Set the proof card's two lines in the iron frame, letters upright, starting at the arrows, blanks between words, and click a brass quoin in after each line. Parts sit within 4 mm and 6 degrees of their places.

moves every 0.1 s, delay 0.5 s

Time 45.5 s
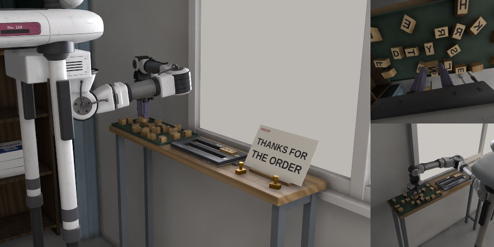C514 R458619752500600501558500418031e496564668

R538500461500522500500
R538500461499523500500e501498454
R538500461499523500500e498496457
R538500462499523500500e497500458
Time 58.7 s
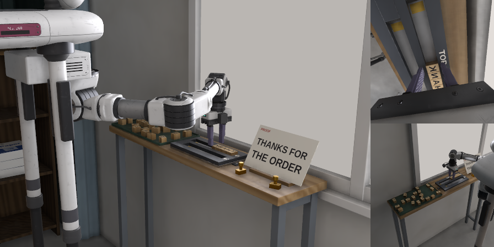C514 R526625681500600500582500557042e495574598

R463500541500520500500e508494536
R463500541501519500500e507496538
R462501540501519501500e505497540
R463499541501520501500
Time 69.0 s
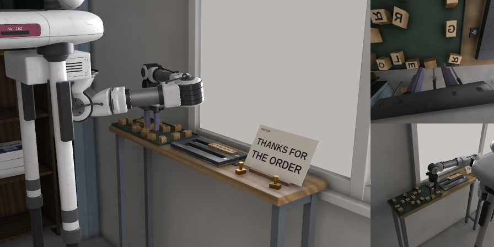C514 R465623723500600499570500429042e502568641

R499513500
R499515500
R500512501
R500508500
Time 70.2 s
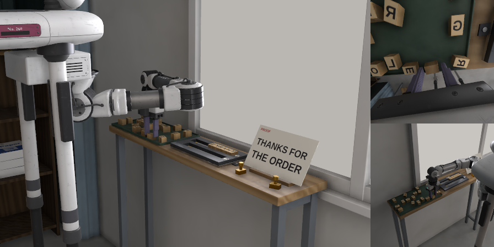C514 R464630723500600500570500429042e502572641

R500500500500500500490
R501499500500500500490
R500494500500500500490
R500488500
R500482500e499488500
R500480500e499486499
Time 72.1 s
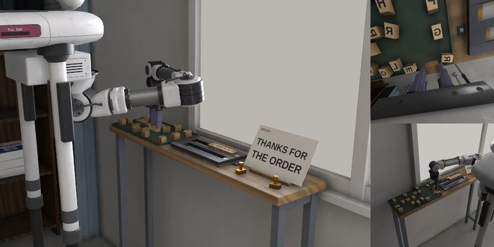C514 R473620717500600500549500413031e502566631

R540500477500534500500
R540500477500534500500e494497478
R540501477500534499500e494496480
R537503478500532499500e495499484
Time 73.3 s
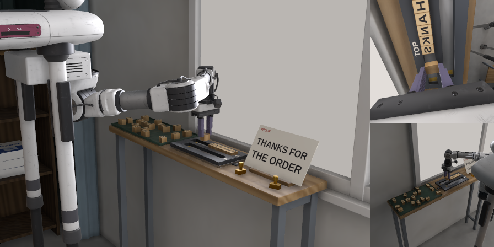C514 R520622690500600500422500437031e496564603

R500508499
R501510499
R501509499
R501509499
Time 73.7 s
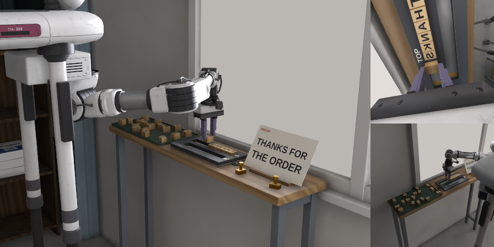C514 R521622689500600500420500441031e496565603

R501509498
R501510499
R501506500
R500502500
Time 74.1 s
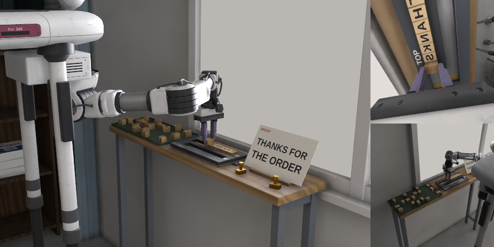C514 R521626688500600500420500440031e496567602

hold
hold
R500501500500500500511
hold
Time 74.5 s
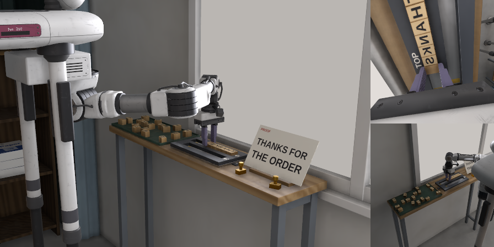C514 R522629688500600500420500440031e496569602

hold
hold
hold
hold
R500496500
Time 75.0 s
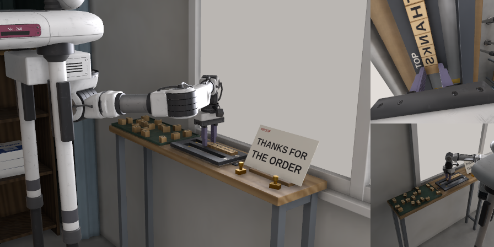C514 R522629688500600500420500440031e496569602

R500490500e499491500
R496486504500498500500
R489486512500495500500
R480489523500491500500
R471492533500487500500
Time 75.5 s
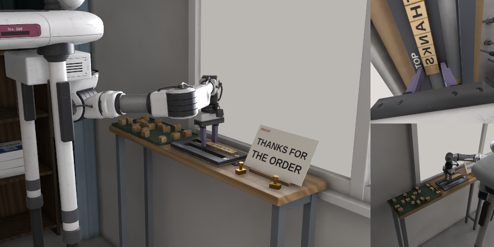C514 R522629688500600500420500440042e496569602

R466495539500485500500e509496534
R464498541500484500500e508495537
R464500541500484500500e507498539
R465500540500484500500e506501540
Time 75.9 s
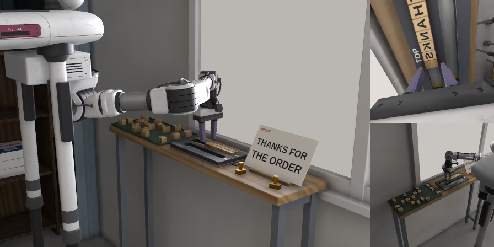C514 R519624691500600500423500436042e497565606

R465499540500484500500e504500542
R464500541500484500500e502501542
R464500541500484501500e499500545
R465500540500484501500
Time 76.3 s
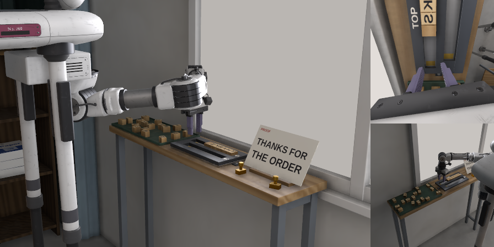C514 R504622708500600500439500421042e501564621

R465500540501484500500
R464500540501484500500
R464500540500484500500e489501547
R464500540500485500500e486498546
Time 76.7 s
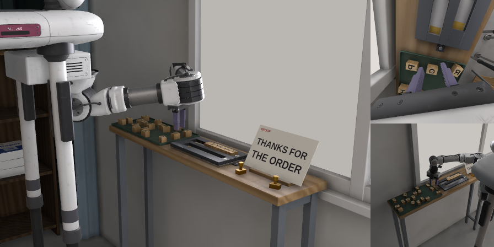C514 R489622725500600499459500409042e502564639

R465500541501485500500e483499546
R465500541501484500500e480502546
R464500540500484500500e478502543
R464500540500484500500e475502542
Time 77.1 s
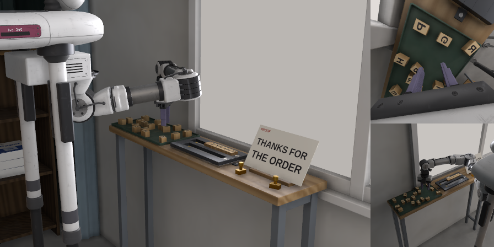C514 R475622743500600500482500402042e498565659

R465500540501484500500e472502542
R465500540501484500500e469503541
R466501539500485500500e467502537
R467501536500486500500
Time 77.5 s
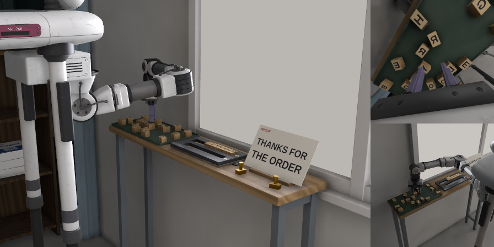C514 R460622760500600500505500400042e490565679

R473501530501488500500
R481501522501491500500
R489501513501495500500
hold
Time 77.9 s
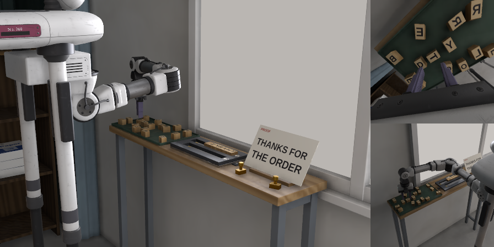C514 R445622778500600499528499404042e477566697

hold
hold
hold
R500506502
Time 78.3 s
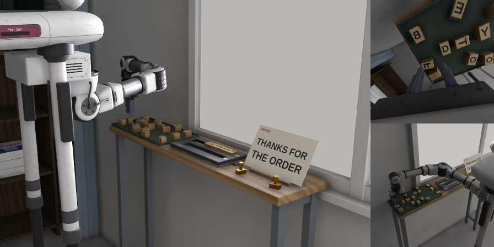C514 R435623789500600499543499410042e467568706

R501513503500501500500
R501515502
R501513501
R500509500
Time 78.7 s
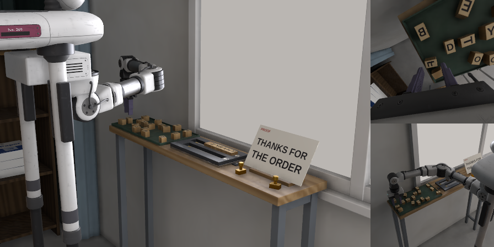C514 R434623790500600500544500410042e467568706

R500506500
hold
hold
R500500500500500500460
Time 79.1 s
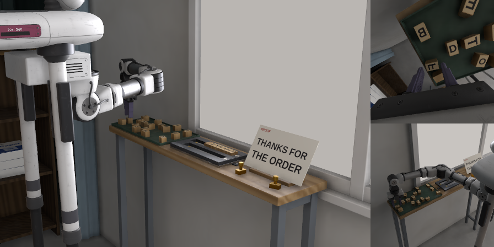C514 R435628791500600500543500410042e466571707

R500500500500500500460e499496501
R500500500500500500460
hold
hold
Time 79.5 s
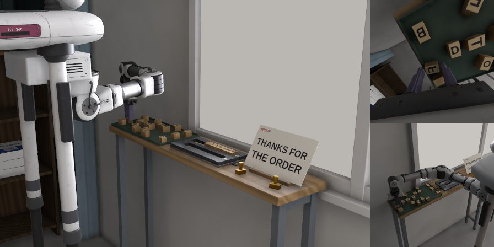C514 R435630791500600500543500410042e466572707

R500499500500500500468
hold
R500494500
R500489500
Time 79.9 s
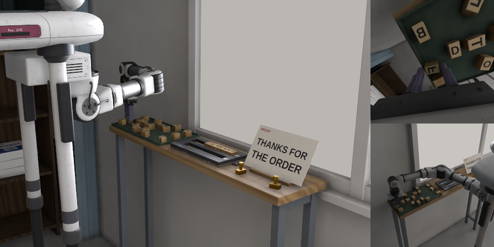C514 R435630791500600500543500410036e466571707

R500482500
R499479500
R499486500
R500495500
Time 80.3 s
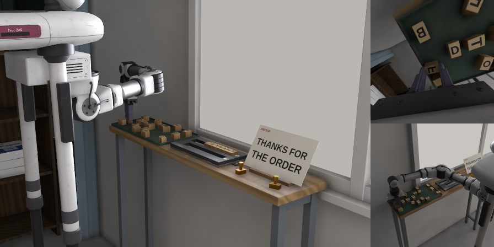C514 R435629791500600500543500410031e466570707

hold
hold
R507497491500503500500e511494491
R516495481500507500500
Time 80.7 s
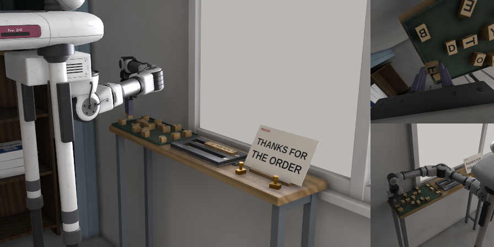C514 R434622791500600500543500410031e466567707

R527494470500512500500
R534497462500516500500
R538498458500518500500e538496458
R538499457499517501500e534495457
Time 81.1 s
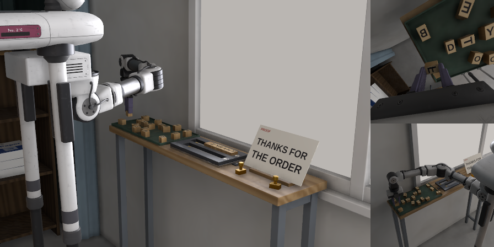C514 R435622790500600500543500410031e467566706

R537500457499517501500e530495456
R537501458499517500500
R537500458499518500500
R538499458499518500500
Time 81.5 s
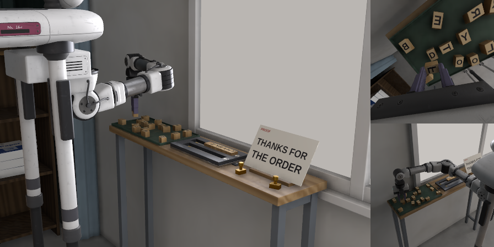C514 R449620774501600501521501402031e482565691

R537500458500517500500e518497451
R537501458500517500500e514495452
R537500457499517500500
R538500458499517500500
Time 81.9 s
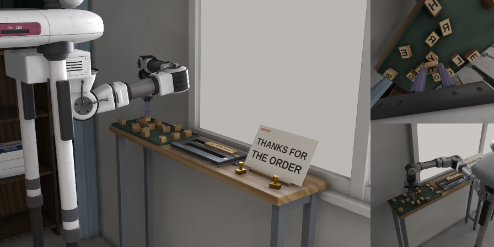C514 R462620758500600500499500400031e494564671

R538500458500517500500e506500451
R537500458500517500500e503499452
R536500458499517500500e500498455
R537500458499518500500e497498456
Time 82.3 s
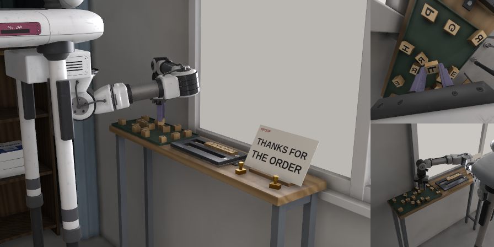C514 R478620740500600500474500404031e500563650

R537501458500518500500e495498457
R537501458500517500500
R535503461499516500500
R532506465499514500500
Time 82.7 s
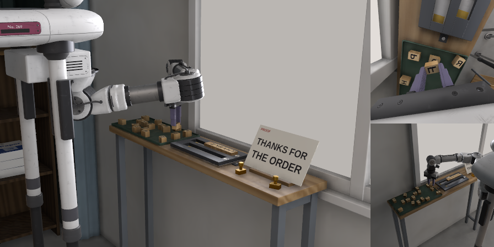C514 R493619722500600501450500413031e502563630

R524507473500511499500
R516506481500508499500e495500484
R507504491
hold
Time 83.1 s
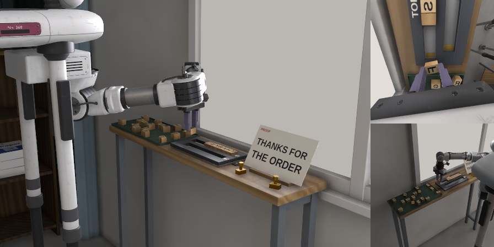C514 R510620702500600500428500431031e499564613

R500500501
hold
R500500500
R500504500
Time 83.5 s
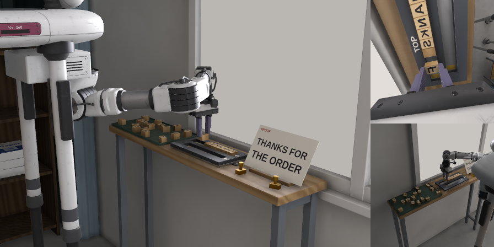C514 R518622693500600500420500440031e497564606

R501507499
R501509499
R501509499
R501510499
R501509498
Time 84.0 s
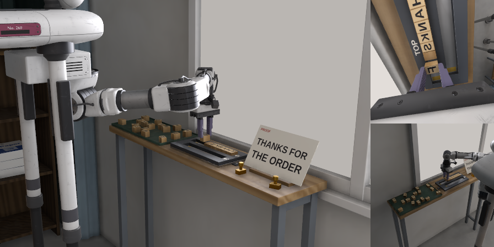C514 R518623693500600500420500440031e497565606

R502511498
R501507500
hold
hold
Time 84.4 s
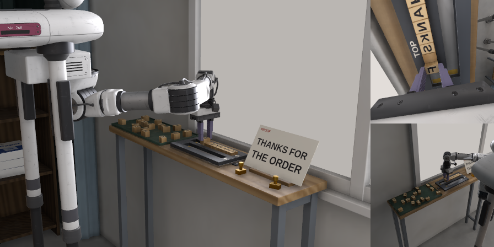C514 R518626693500600500420500440031e497567606

R500502500500500500511
hold
hold
hold
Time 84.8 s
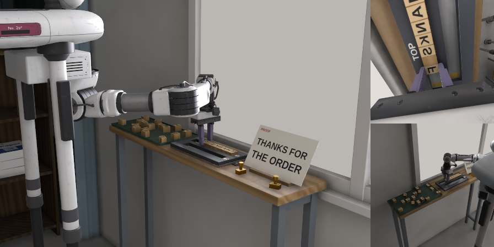C514 R518629692500600500420500440031e498568605

hold
hold
R500496500
R500490500
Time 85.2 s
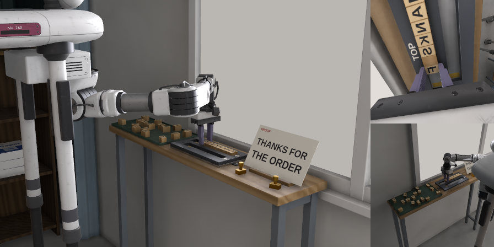C514 R518630692500600500420500440042e497568605

R496486504500496500500
R489486510500489500500
R479489519500479501500e504493515
R471491527500470500500e506495523
R466494532500465500500e507498528
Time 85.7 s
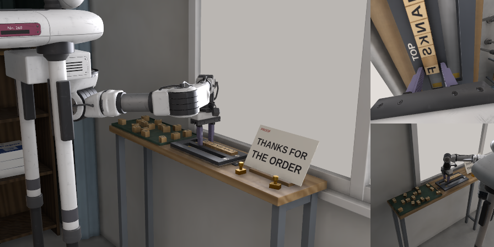C514 R518628692500600500420500440042e497568605

R464498533500463500500e507501532
R463500533500463500500e506501533
R463501533500463500500e505502535
R464500533500463500500e504503536
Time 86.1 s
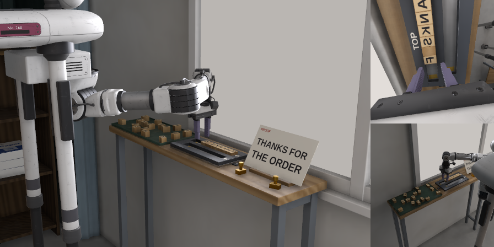C514 R512623698500600500435500424042e499565611

R464500533500463500500e502502538
R464500533500464500500e500501540
R464500533500464500500e498502542
R464500534500463500500e497503540
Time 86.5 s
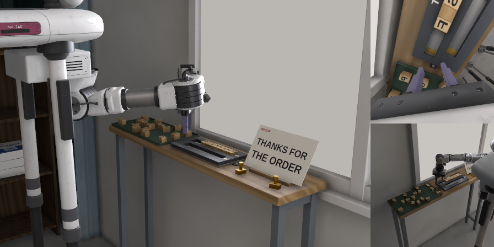C514 R497622712500600500484500401042e502566625

R464500533500463501500e494505543
R464500533500463501500e492503542
R464500533501463500500e489501543
R464500533501463500500e487501542
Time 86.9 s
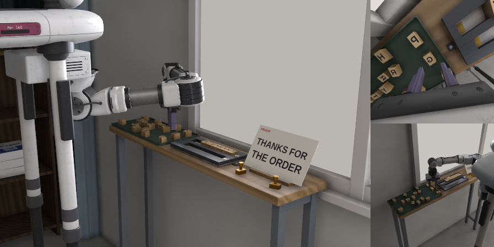C514 R480622728500600500544499410042e502566642

R464500533500463500500e485502541
R465501532500465500500e483503540
R467501530500467500500e482503537
R473501524501472500500e484503530
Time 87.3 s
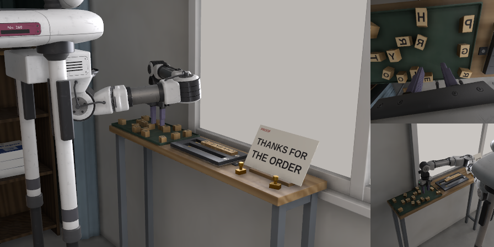C514 R467622741500600499580500441042e499567660

R481501517501480500500e489501519
R489501510501488500500
R496501505500495500500
hold
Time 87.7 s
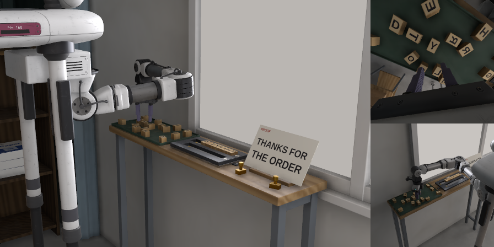C514 R452622755500600499599500489042e491568677

hold
hold
hold
R499507499
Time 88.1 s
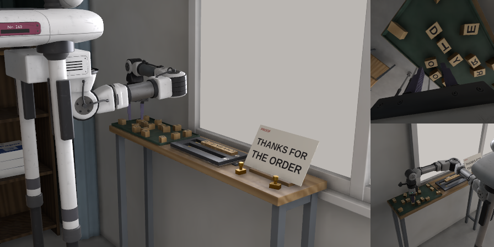C514 R445623762500600500599500516042e488569683

R499513499500501500500
R499515500
R500512500
R500509500
R500506500
